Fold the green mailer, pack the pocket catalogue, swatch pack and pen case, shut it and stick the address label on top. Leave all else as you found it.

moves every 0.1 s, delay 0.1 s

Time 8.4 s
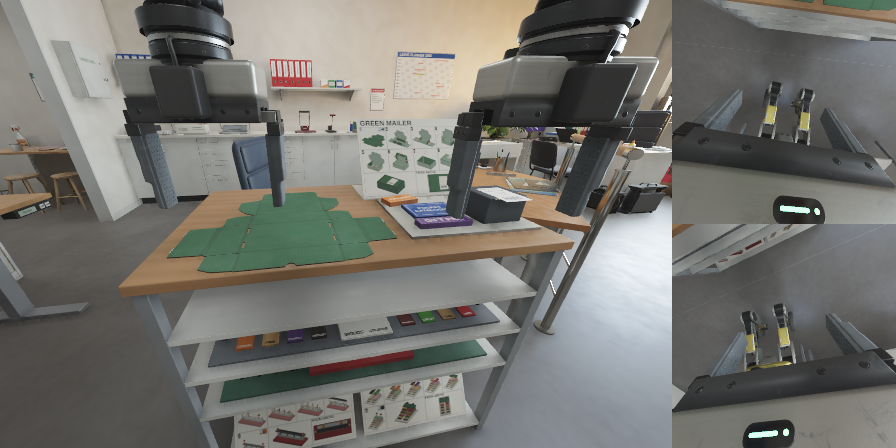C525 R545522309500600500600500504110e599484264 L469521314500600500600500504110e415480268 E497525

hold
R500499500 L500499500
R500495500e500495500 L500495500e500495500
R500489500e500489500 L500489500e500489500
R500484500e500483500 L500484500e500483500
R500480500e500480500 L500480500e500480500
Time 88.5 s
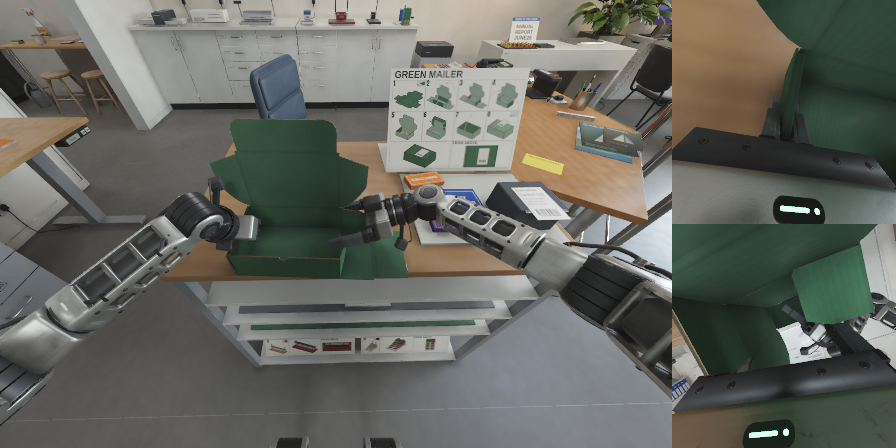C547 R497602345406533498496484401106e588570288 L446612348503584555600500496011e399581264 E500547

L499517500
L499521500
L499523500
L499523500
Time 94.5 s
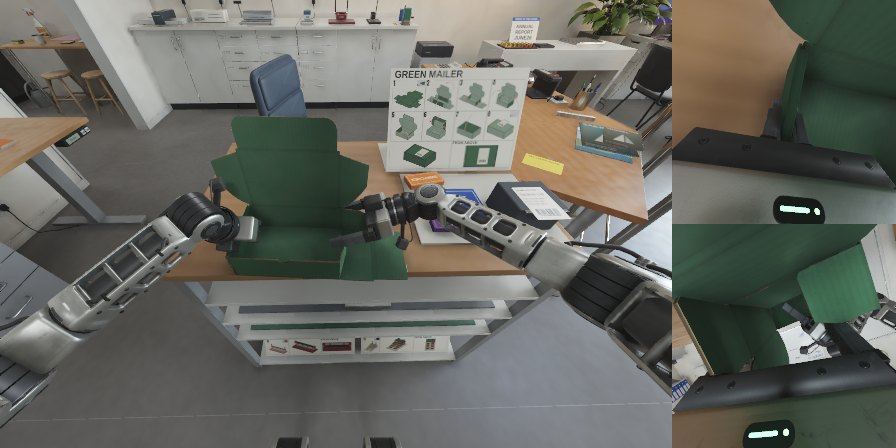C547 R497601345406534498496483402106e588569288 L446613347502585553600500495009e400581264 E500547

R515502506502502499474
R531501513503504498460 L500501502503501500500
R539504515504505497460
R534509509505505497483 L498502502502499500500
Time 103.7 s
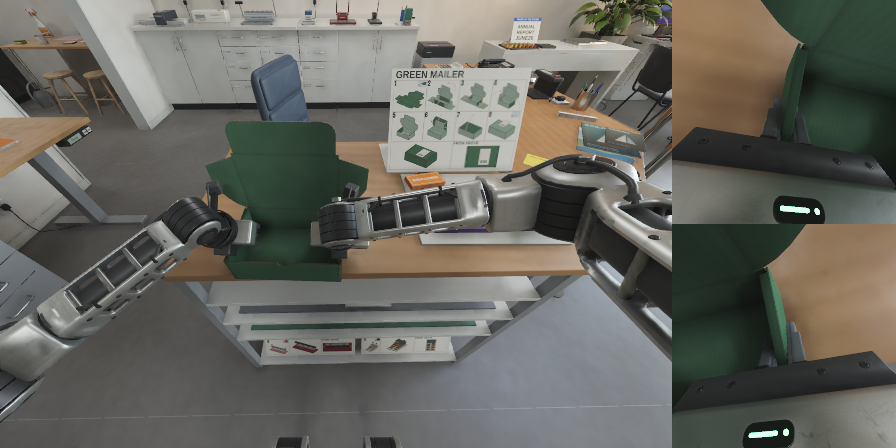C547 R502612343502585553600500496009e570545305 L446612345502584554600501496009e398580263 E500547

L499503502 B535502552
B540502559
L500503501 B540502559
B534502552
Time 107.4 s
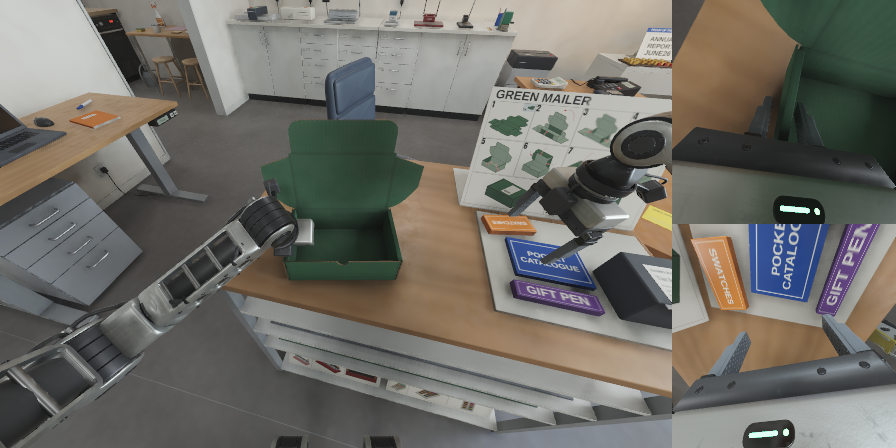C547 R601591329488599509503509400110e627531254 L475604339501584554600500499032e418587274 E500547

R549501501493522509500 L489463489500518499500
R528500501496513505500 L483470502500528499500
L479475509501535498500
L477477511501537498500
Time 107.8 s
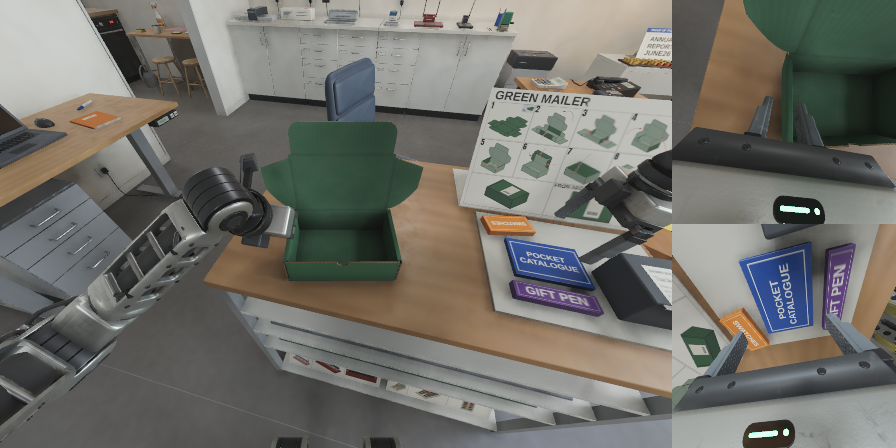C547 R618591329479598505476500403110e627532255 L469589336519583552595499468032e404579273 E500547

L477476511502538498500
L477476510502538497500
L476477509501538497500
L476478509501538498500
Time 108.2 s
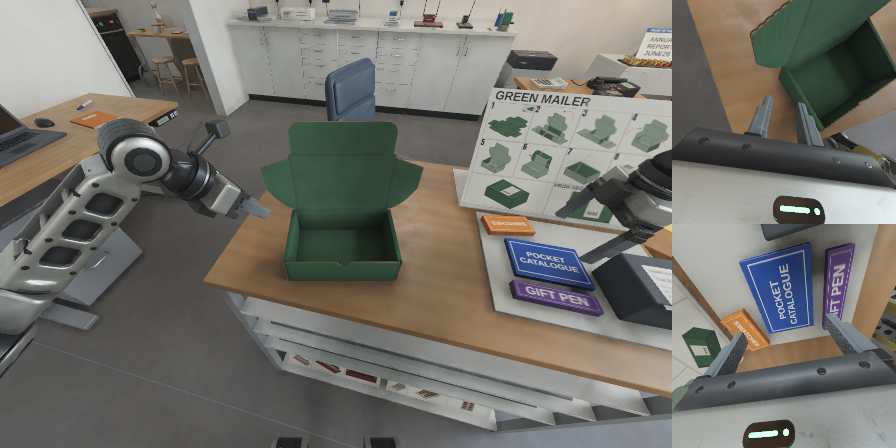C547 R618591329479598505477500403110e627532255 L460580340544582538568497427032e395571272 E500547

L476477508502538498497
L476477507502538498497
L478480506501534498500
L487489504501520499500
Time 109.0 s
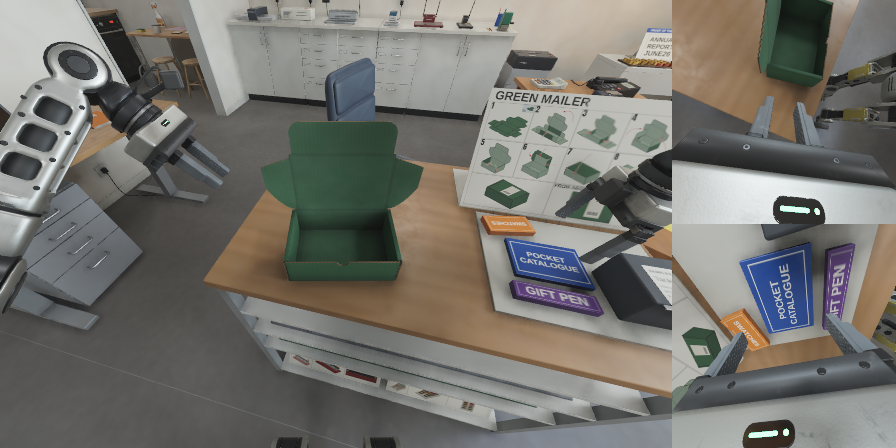C547 R618591329479598505477500403110e627532255 L446567345562579498500498400029e396558284 E500547

hold
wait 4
R500517498 L499500500
R500535496499501500500
R500541496
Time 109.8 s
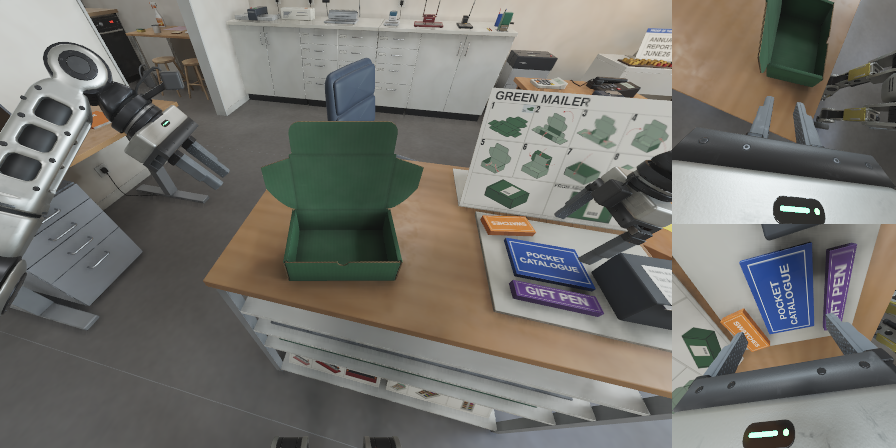C547 R618596329480598505477500403110e627533255 L446568345562579499500498400029e396558284 E500547

R500536497500501500500
R500529498
R500521499
R500512500
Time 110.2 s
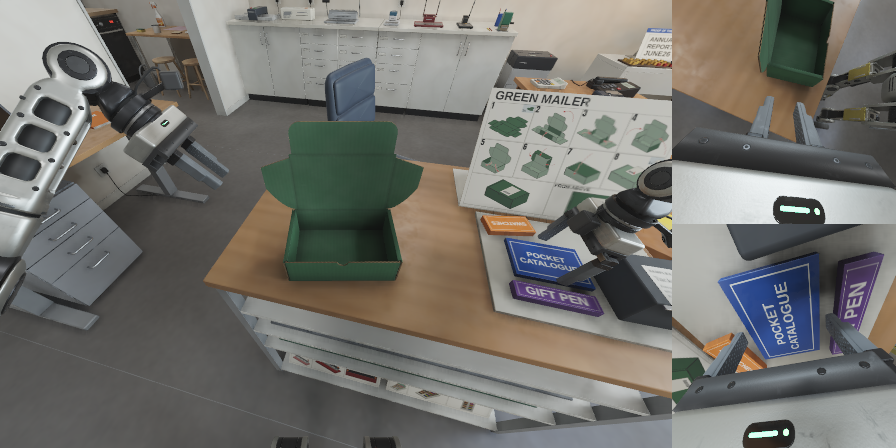C547 R618609328479598504475499403110e626536256 L446568345562579499500498400029e396558284 E500547

hold
hold
hold
R500500500500500500460
R500500500500500500460
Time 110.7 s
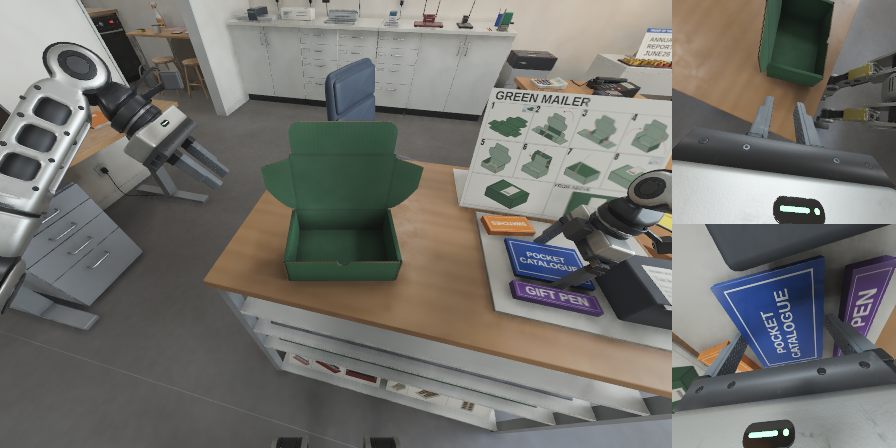C547 R618613328480598505475499403110e626537256 L446568345562579499500498400029e396558284 E500547

R500500500500500500460
R500500500500500500490
R500500500500500500490
R500500500500500500490
R500489500
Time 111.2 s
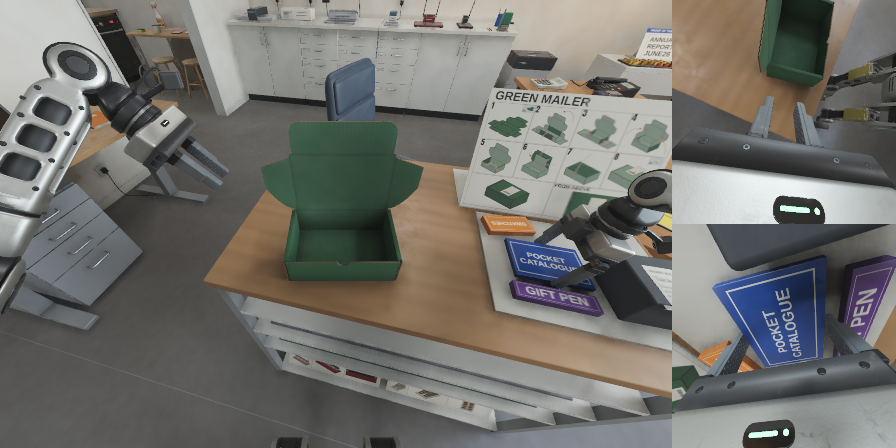C547 R618612328480598505475500403104e626537256 L446568345562579499500498400029e396558284 E500547

R500469500
R499455501
R499451500
R489460500500499500500
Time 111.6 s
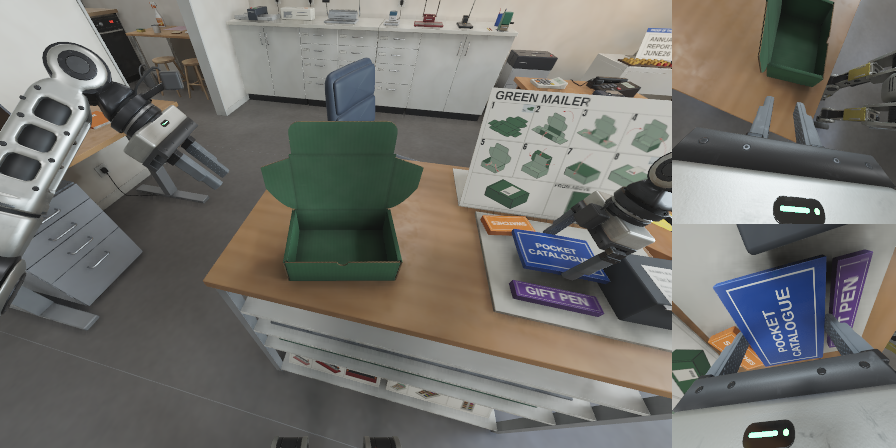C547 R617599328480598505475500403104e627533253 L446568345562579499500498400029e396558284 E500547

R472475500500498500500e501493500
R457488500500496500500e499495505
R448495500500496500500
R444499500500496500500
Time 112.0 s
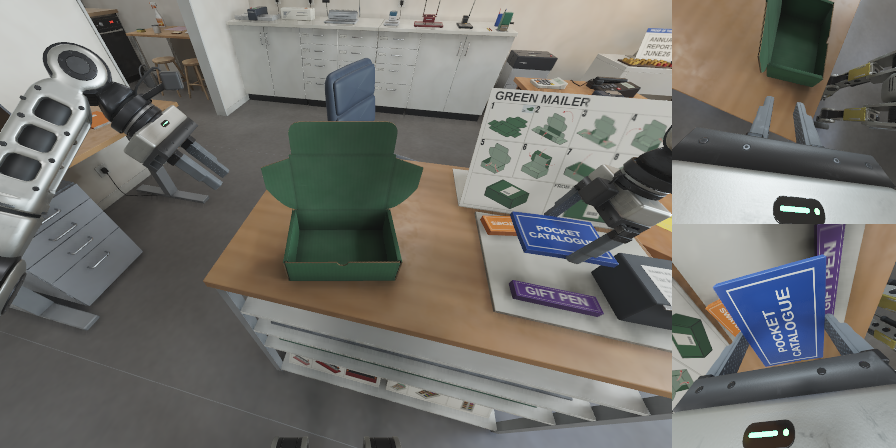C547 R604589328480598504479500402104e627532255 L446568345562579499500498400029e396558284 E500547

R443500500500495500500
R442500500500495501500
R442500500500495501500
R443500500500495501500e487500529
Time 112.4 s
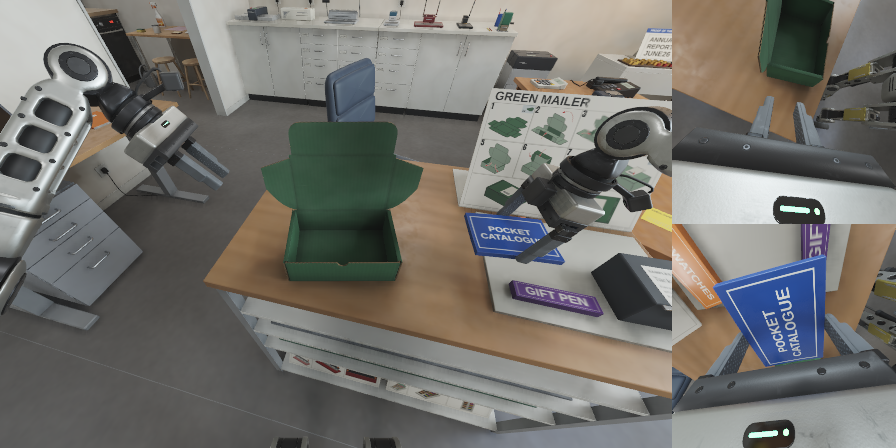C547 R582589328480598503485500401104e625533261 L446568345562579499500498400029e396558284 E500547

R443499499500496500500
R443499499500496500500
R443500500500495501500
R443500500500495501500
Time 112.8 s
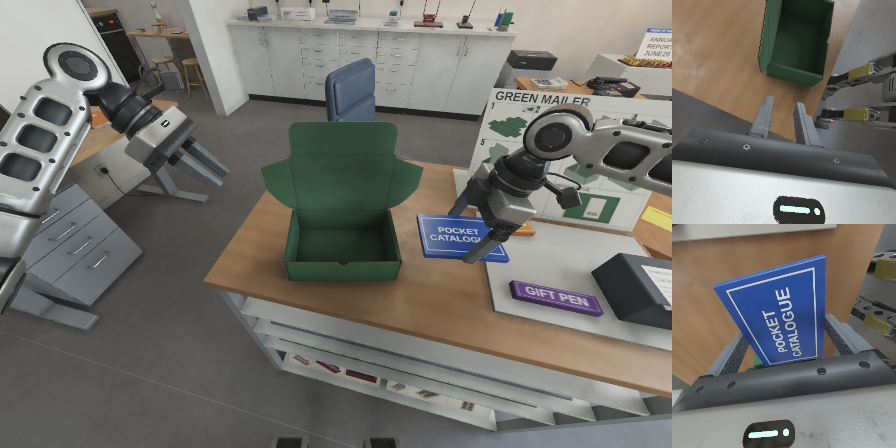C547 R554589327480598501493500400104e615534278 L446568345562579499500498400029e396558284 E500547

R444499500500496500500
R445500502500496500500e468501533 L500500500
R448501506e465501531
R451501510500498501500e463503528
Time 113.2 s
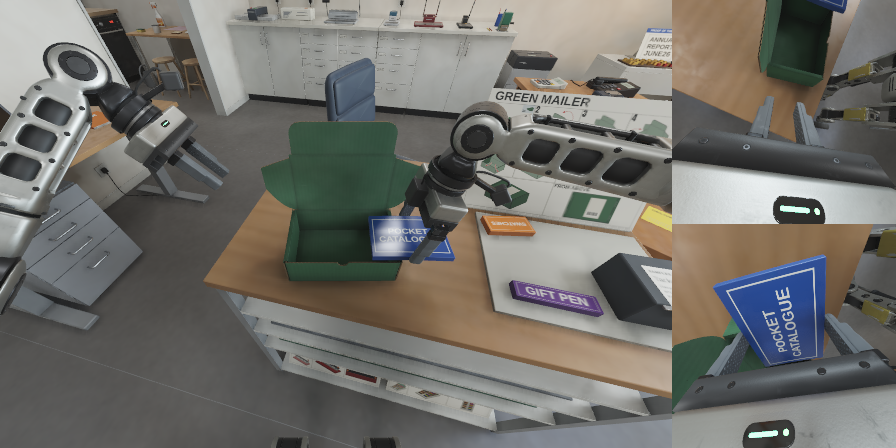C547 R529589328480598500499500400104e601535293 L446568345562579499500498400029e396558284 E500547

R454502512e462501525
R456503514
R457503515501500500500
R466502512
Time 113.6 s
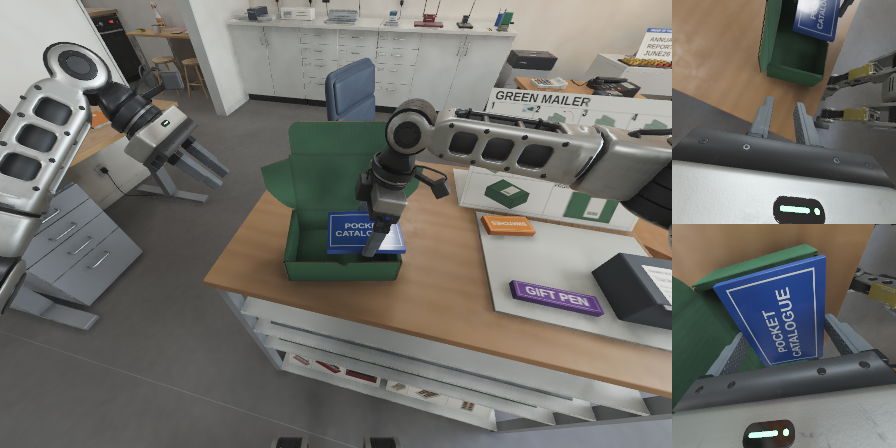C547 R509591334479598499500499400104e583536303 L446568345562579499500498400029e396558284 E500547

R484501506
hold
hold
hold
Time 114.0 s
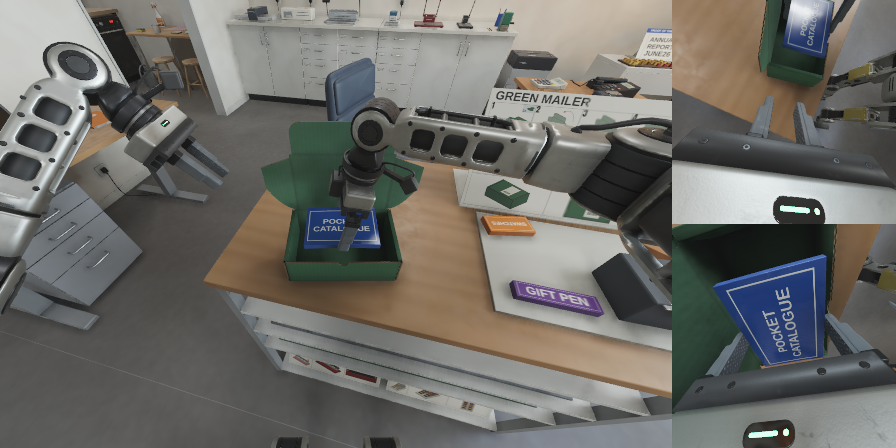C547 R503591336479598500500500400104e579537305 L446568345562579499500498400029e396558284 E500547

R500499500
R500501500
R500512502
R500525504
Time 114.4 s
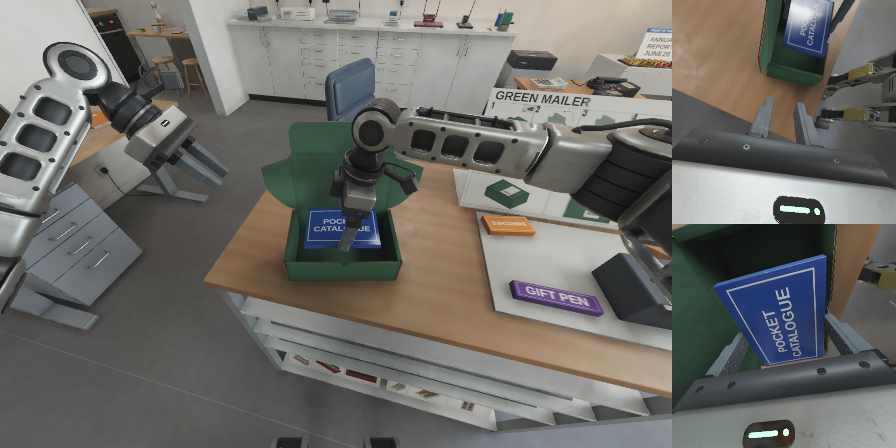C547 R503593336479598500500500400104e579538305 L446568345562579499500498400029e396558284 E500547

R500532503
R500533502
R500531501
R500527500
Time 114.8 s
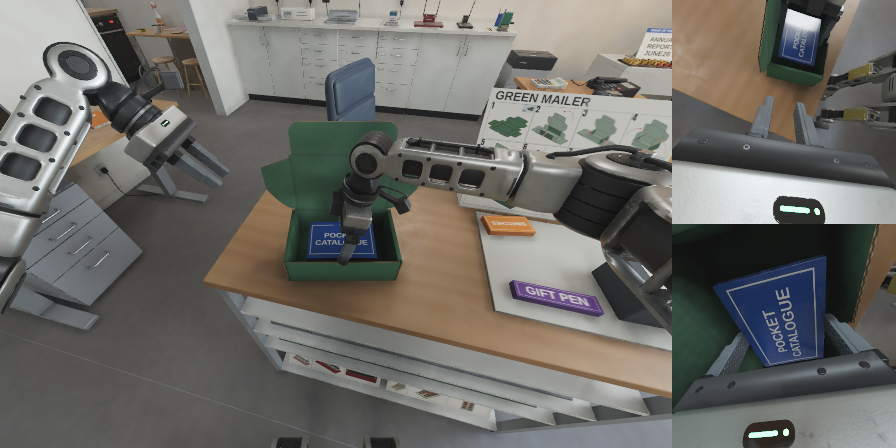C547 R503606337479598500500500400104e578543304 L446568345562579499500498400029e396558284 E500547

R500521500e498507499
R500514500
R500506500
R500502499500500500510
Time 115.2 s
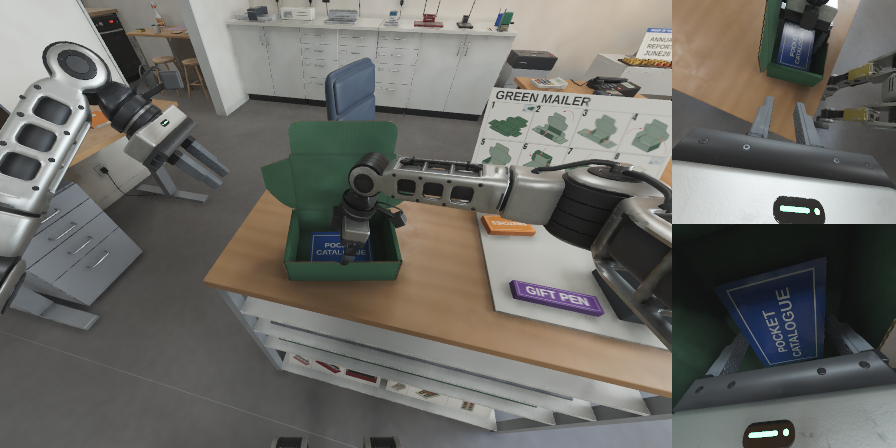C547 R503614337479598500500500400104e577547303 L446567345562579499500498400029e396558284 E500547

hold
hold
hold
R501480500
R501460500
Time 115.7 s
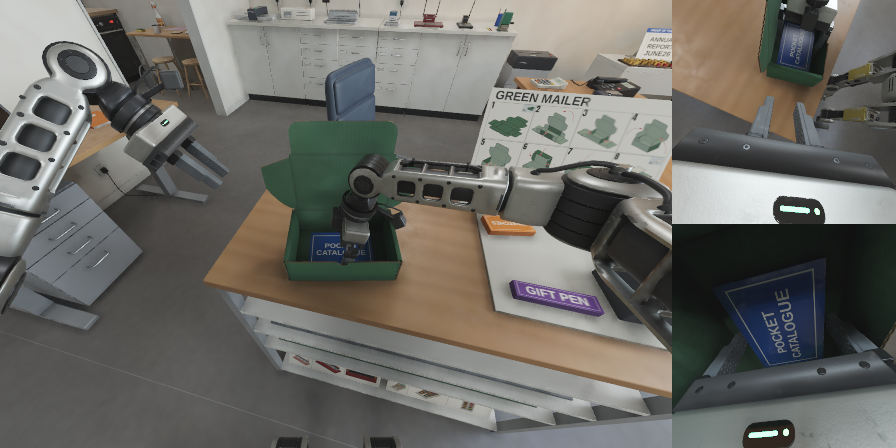C547 R503613337479598500500500400110e577546303 L446567345562579499500498400029e396558284 E500547

R502453498
R507456494e511477500
R522466489e525481493
R537478484e537489485
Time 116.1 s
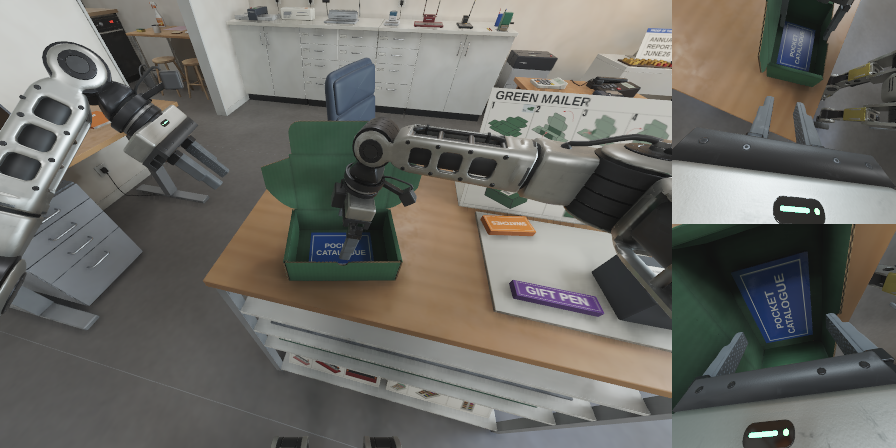C547 R506594335479598500500500400110e584537303 L446568345562579499500498400029e396558284 E500547

R547489483e544493478
R552496487499500499495
R554500495499501498500
R555501504499501498494
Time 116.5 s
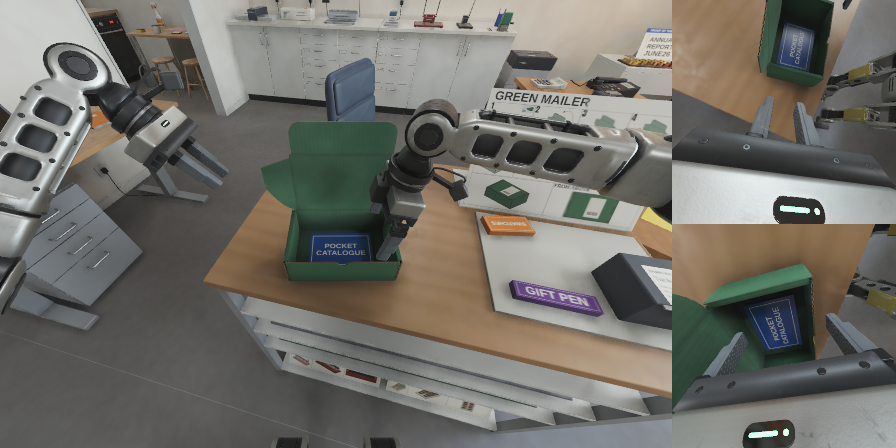C547 R523589330480598500500500400106e598535295 L446568345562579499500498400029e396558284 E500547

R555502511499501497500
R555502516500502496494
R555502518500502495500
R555502519499502495494e511495488
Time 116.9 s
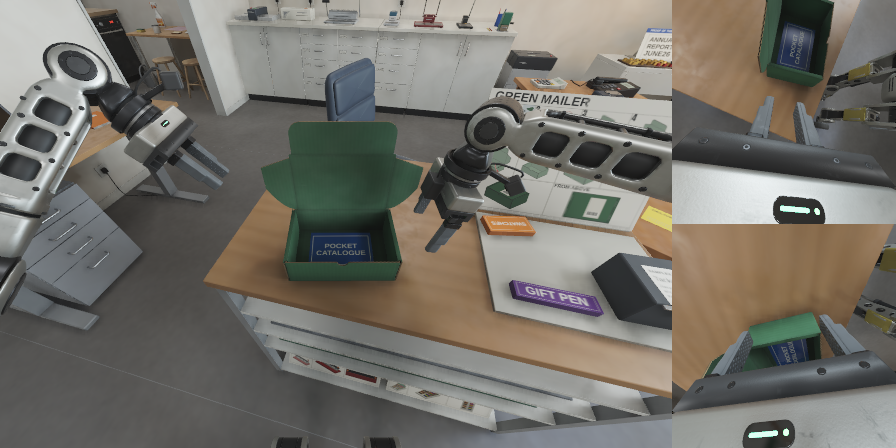C547 R550590335484599500497500400094e611535283 L446568345562579499500498400029e396558284 E500547

R554501519500502496500e509494490
R555501519500502496495e507496492
R555501519500502495500e504498495
R554501519500502495494e502499497
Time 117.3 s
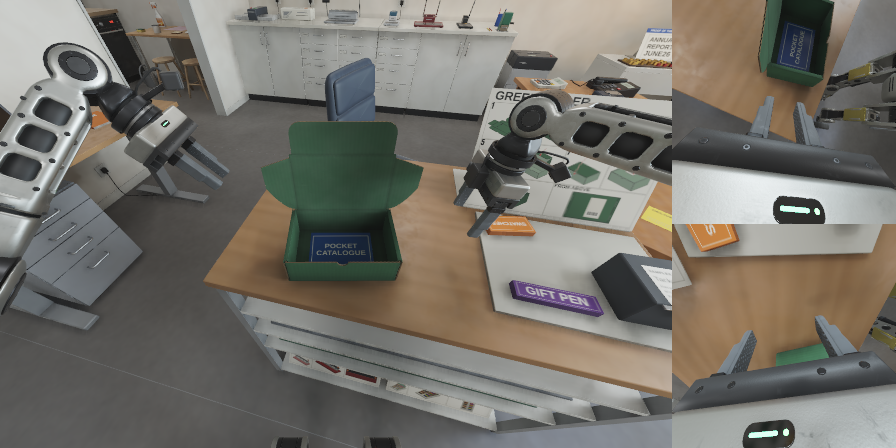C547 R571590342490599500495499400083e614533280 L446568345562579499500498400029e396558284 E500547

R554501518500502495500e500497501
R555501518500502495494
R555500519500502496500
R550500518500502496500
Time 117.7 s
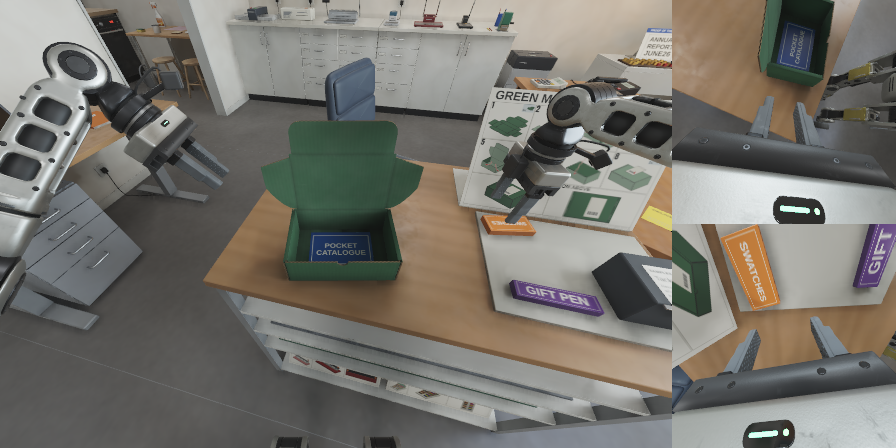C547 R598590351497600500492499400071e613532281 L446567345562579499500498400029e396558284 E500547

R530501511
R510501504
hold
hold
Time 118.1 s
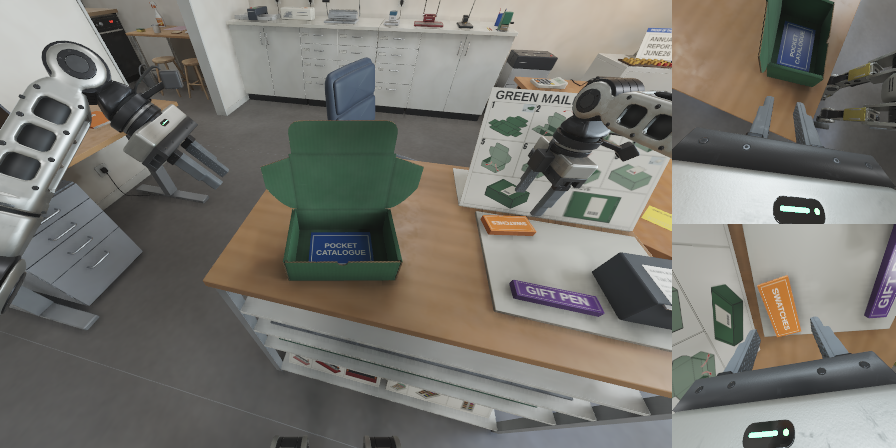C547 R609591355499600499490499400071e612532283 L446567345562579499500498400029e396558284 E500547

R502519503501498499500
R504537504500496499500
R503542504500496500500
R502535503
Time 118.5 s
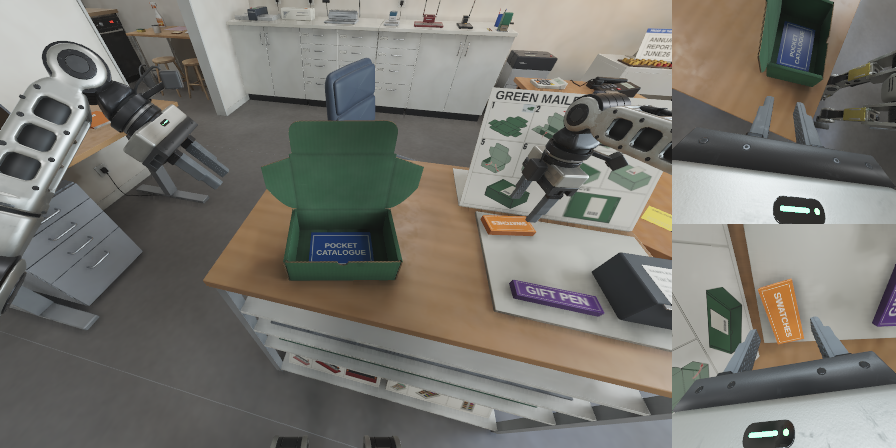C547 R610599356500600500493500400071e610536284 L446567345562579499500498400029e396558284 E500547

R501528501500499500500
R500522500500499500500
R500513500
hold
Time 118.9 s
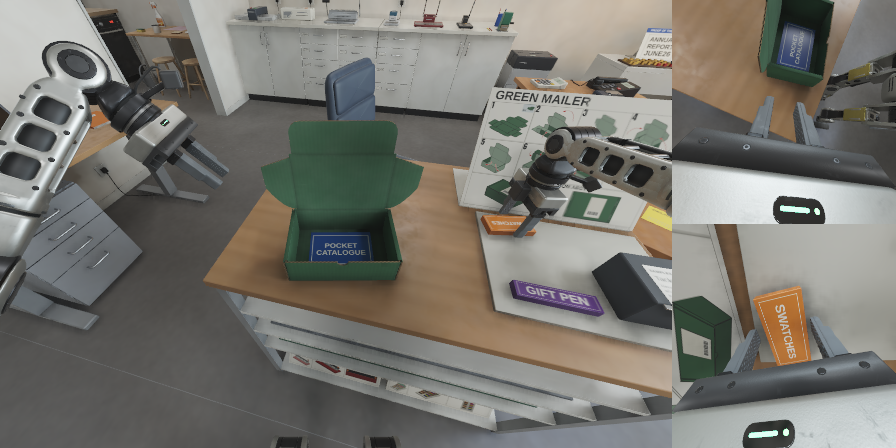C547 R611612356500600499496499400071e608541286 L446567345562579499500498400029e396558284 E500547

hold
hold
R500500501500500500460
R500500500500500500460
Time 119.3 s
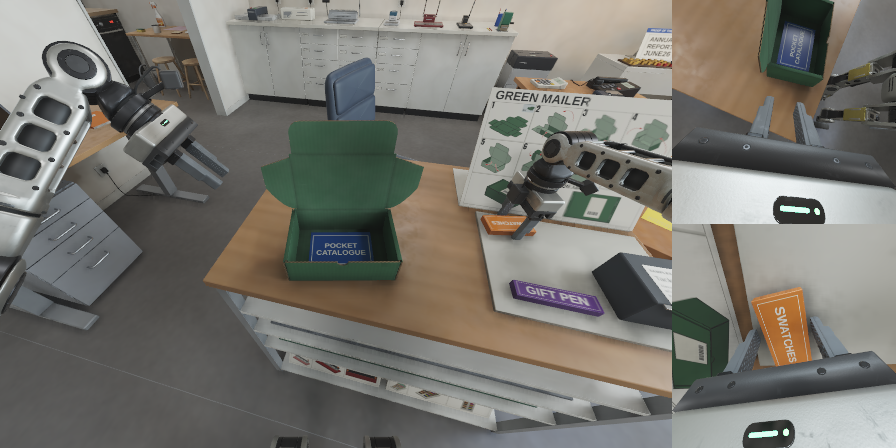C547 R611613356500600500496500400066e607542286 L446567345562579499500498400029e396558284 E500547

R499500500500500500460
R500500500500500500490
R500500500500500500490
R500500500500500500490
R500488500e503491498
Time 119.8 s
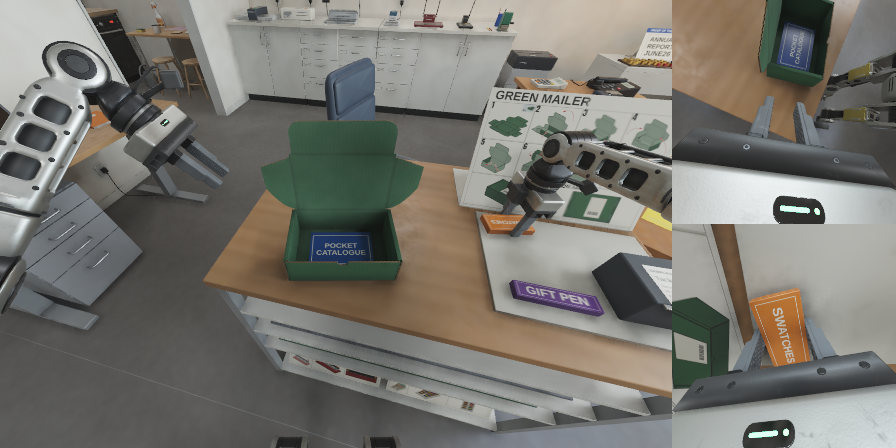C547 R611613356500600500496500400054e607542286 L446567345562579499500498400029e396558284 E500547

R500467500e507481495
R499451500
R498448499500499500500
R486459495500492500500
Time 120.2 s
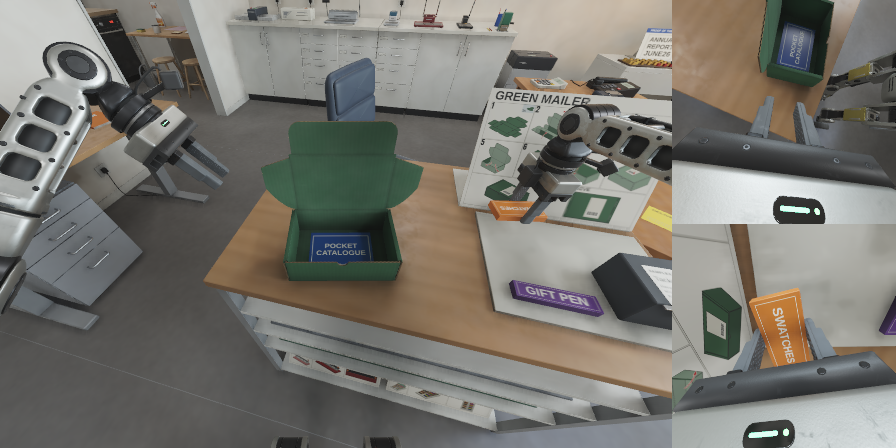C547 R610598356500600500496500400054e610536285 L446567345562579499500498400029e396558284 E500547

R468477488500482500500
R452491483499473500500
R445497481499469500500
R442500480500468501500e500499501
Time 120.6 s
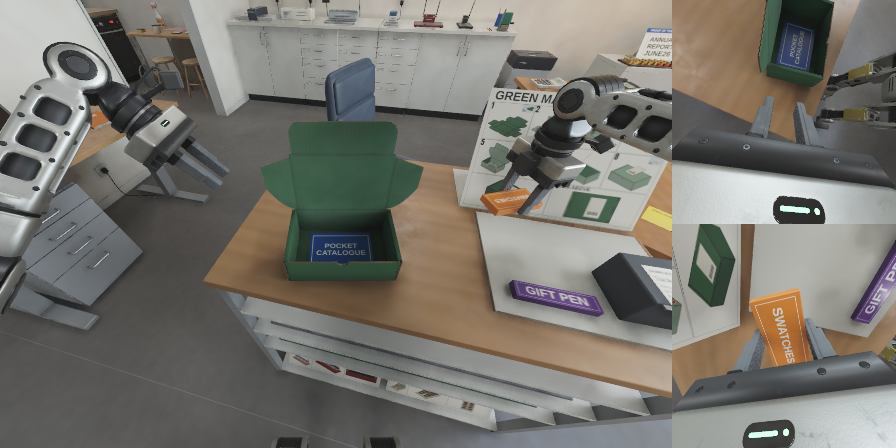C547 R592589350501600500532500405054e613532281 L446568345562579499500498400029e396558284 E500547

R441501479500467501500e497498504
R441500479500467501500e493498509
R440501479499467500500
R440500480499467500500
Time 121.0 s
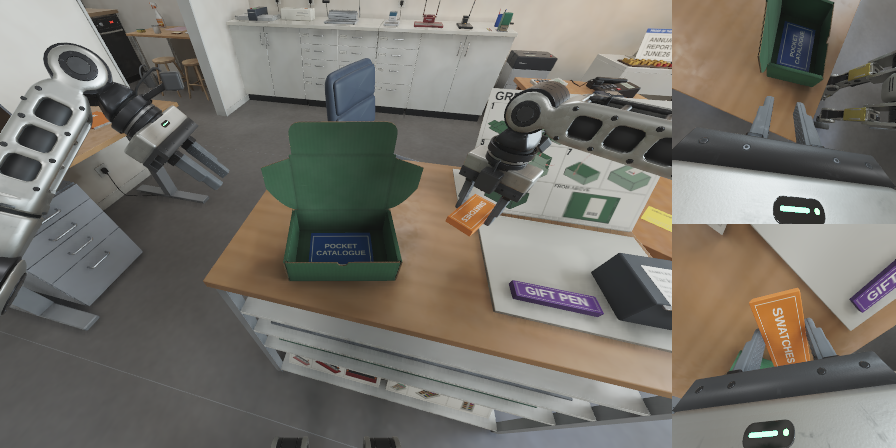C547 R566589341501600500573500432054e611531284 L446567345562579499500498400029e396558284 E500547

R441500480499467500500
R442500479500468501500
R442500479500468501500e474500522
R443501484500471500500e469498524
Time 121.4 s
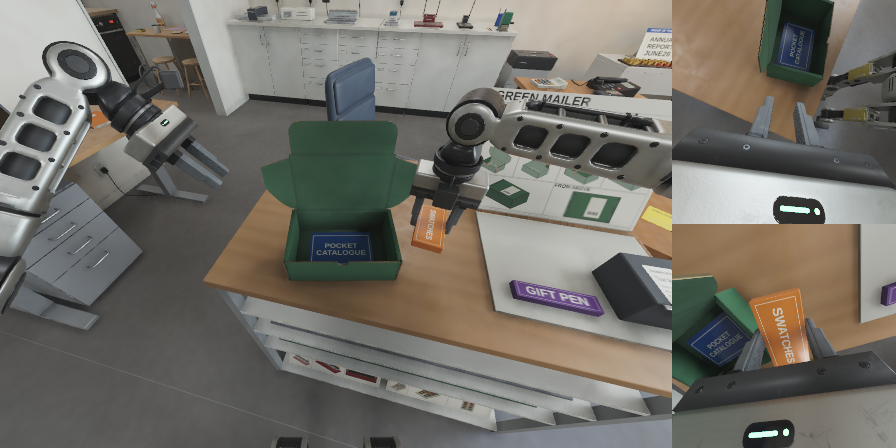C547 R541589332500600500597500475054e602532293 L446567345562579499500498400029e396558284 E500547

R445501491500477500500
R448502499499485500500
R450503508500492501500
R451503513
